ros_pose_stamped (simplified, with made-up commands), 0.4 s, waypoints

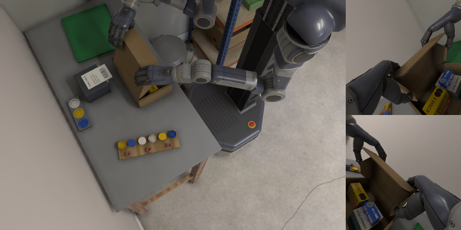R 451 -267 974, 38 34 -86, 74 44 51, 58, tips 15 11 124, 21 85 125, 4 85 125, -13 85 121, -27 87 109. L 454 -74 975, 38 -35 -86, -73 45 -51, 59, tips 15 -11 125, 21 -85 126, 4 -84 125, -12 -85 121, -27 -87 109. Base. Camera 657 458 2026, -18 -31 -93, -85 53 -1
right_pose: {position: {x: 0.4511, y: -0.2667, z: 0.9744}, orientation: {x: 0.466, y: 0.844, z: 0.251, w: 0.089}}
right_gripper: {position: 0.0584}
right_thumb: {thumb_x: 0.0150, thumb_y: 0.0114, thumb_z: 0.1240}
right_index: {index_x: 0.0210, index_y: 0.0849, index_z: 0.1248}
right_middle: {middle_x: 0.0035, middle_y: 0.0846, middle_z: 0.1253}
right_ring: {ring_x: -0.0126, ring_y: 0.0850, ring_z: 0.1215}
right_little: {little_x: -0.0273, little_y: 0.0873, little_z: 0.1093}
left_pose: {position: {x: 0.4541, y: -0.0743, z: 0.9754}, orientation: {x: -0.457, y: 0.848, z: -0.255, w: 0.085}}
left_gripper: {position: 0.0589}
left_thumb: {thumb_x: 0.0150, thumb_y: -0.0106, thumb_z: 0.1248}
left_index: {index_x: 0.0209, index_y: -0.0845, index_z: 0.1258}
left_middle: {middle_x: 0.0038, middle_y: -0.0845, middle_z: 0.1253}
left_ring: {ring_x: -0.0124, ring_y: -0.0852, ring_z: 0.1213}
left_little: {little_x: -0.0275, little_y: -0.0868, little_z: 0.1093}
base: {forward: 0.0000, left: 0.0000, turn_left: 0.000}

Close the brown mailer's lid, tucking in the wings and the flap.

right_pose: {position: {x: 0.4304, y: -0.2662, z: 0.9460}, orientation: {x: 0.459, y: 0.840, z: 0.260, w: 0.123}}
right_gripper: {position: 0.0599}
right_thumb: {thumb_x: 0.0179, thumb_y: 0.0095, thumb_z: 0.1250}
right_index: {index_x: 0.0209, index_y: 0.0849, index_z: 0.1248}
right_middle: {middle_x: 0.0036, middle_y: 0.0841, middle_z: 0.1253}
right_ring: {ring_x: -0.0124, ring_y: 0.0848, ring_z: 0.1213}
right_little: {little_x: -0.0272, little_y: 0.0869, little_z: 0.1095}
left_pose: {position: {x: 0.4322, y: -0.0744, z: 0.9460}, orientation: {x: -0.449, y: 0.844, z: -0.267, w: 0.118}}
left_gripper: {position: 0.0597}
left_thumb: {thumb_x: 0.0180, thumb_y: -0.0087, thumb_z: 0.1248}
left_index: {index_x: 0.0212, index_y: -0.0854, index_z: 0.1252}
left_middle: {middle_x: 0.0038, middle_y: -0.0841, middle_z: 0.1253}
left_ring: {ring_x: -0.0121, ring_y: -0.0849, ring_z: 0.1209}
left_little: {little_x: -0.0274, little_y: -0.0869, little_z: 0.1092}
base: {forward: 0.0001, left: 0.0000, turn_left: 0.000}
